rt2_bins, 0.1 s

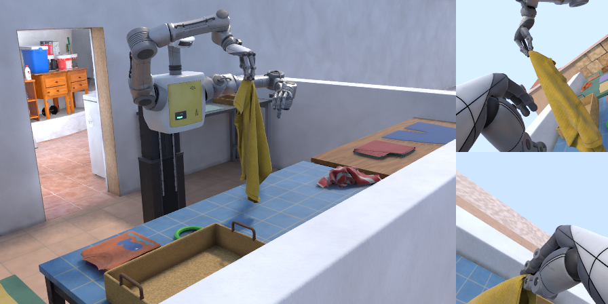R 639 -87 594, 26 -2 -97, 96 -9 26, 0, tips 17 40 135, 26 54 136, 9 55 137, -11 51 132. L 561 187 402, 32 -62 -71, -34 62 -70, 50, tips 13 -17 134, 25 -84 135, 7 -84 135, -11 -85 132. Base. Camera 1850 -1432 810, -68 68 -28, 71 70 -3

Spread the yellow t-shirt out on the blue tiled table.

0 129 128 128 128 128 123 255 128 128 128 128 128 128 128 128 128 128 128 128 128 124 127 123 135 134 108 128 128 128 128 128 128 128 128 128 128 128 128 128 128 128
